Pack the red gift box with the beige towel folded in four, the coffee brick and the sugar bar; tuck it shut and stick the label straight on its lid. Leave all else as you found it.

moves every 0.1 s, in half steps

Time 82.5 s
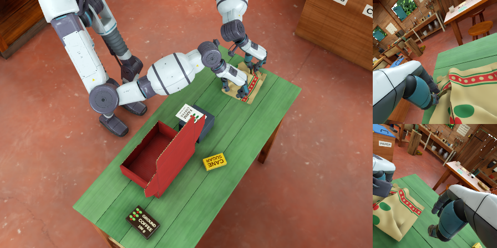C561 R551865495500600500594500466033t521531653i530584655m506585654e421834465 L581886542504600500401504512000t520453653i529434656m506436654e544803659

Li499524489
hold
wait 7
L503488503501520501500
L507474505500540503500
L512466508500548503500
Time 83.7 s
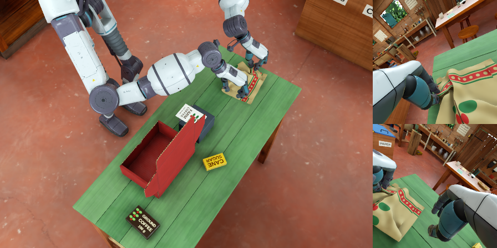C561 R552865495500600500594500466033t521531653i530584655m506585654e421834465 L582882542503600500405503530000t520453654i530435656m507436654e544800663

R503500503 L512468511500552503500e500456548
R515508514499504499500 L516474512500554503500e500454545
R529516527499506499500 L519480513501554504500
R540522537499508499500 L523486514500554506500
R546522540499510499500 L525486516498552504500
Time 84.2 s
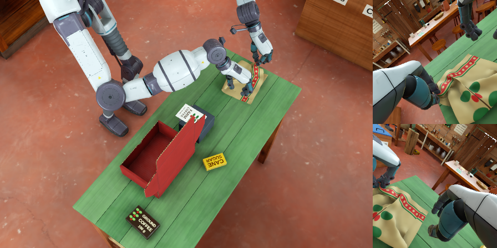C561 R558868501501600500592499462033t521531653i530584655m506585654e426836470 L586877546501600501431500572000t520453654i530435655m507436654e544790673

R544524541499510499500 L522486513499540501500
R543522540497510497500 L515490508499528501500
R543522540499510496500e539506541 L507494505499516501500
R540522537499508496500 L501498501
R525514523
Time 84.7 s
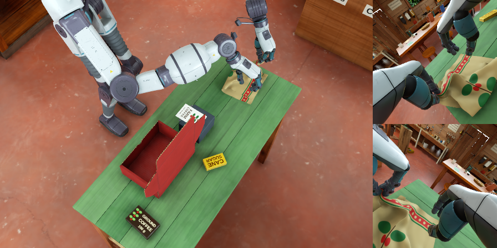C561 R570874511503600499589497454033t521531653i530584655m506585654e438838481 L589875547501600500445501584000t520452653i530435655m507436654e544786676

R508506509499502499500
hold
hold
hold
hold
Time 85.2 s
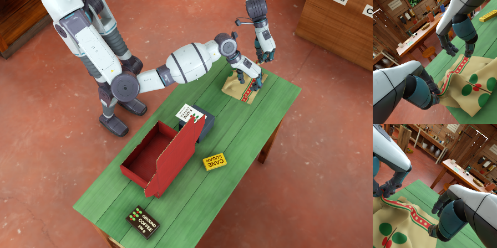C561 R570874511503600498589496454033t521531653i530584655m506585654e438838482 L589875547501600500445501584000t520452653i530435655m507436654e544786676

L501502501
R500502503 L500502503501500501500
hold
hold
hold
R500518500
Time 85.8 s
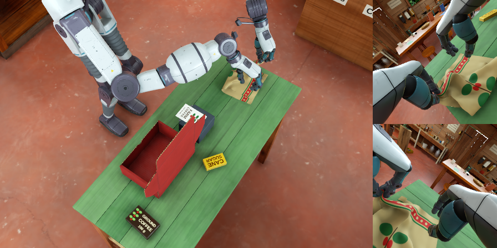C561 R570875512503600498589496454033t521531653i530584655m506585654e438838483 L588875547500600500445500584000t520452653i530435655m507436654e544786675

R500536500
R500540500
R501532499
R500530500
R499526501
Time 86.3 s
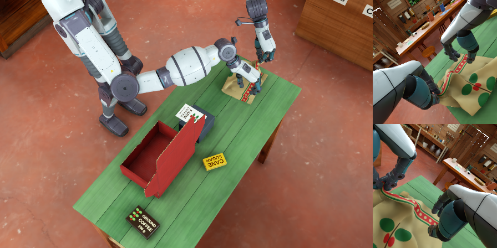C561 R570884512503600498589496454033t521531653i530584655m506585654e437842485 L589875547500600500445500584000t520452653i530435655m507436654e544786675

R500514500
hold
R500502500
hold
hold
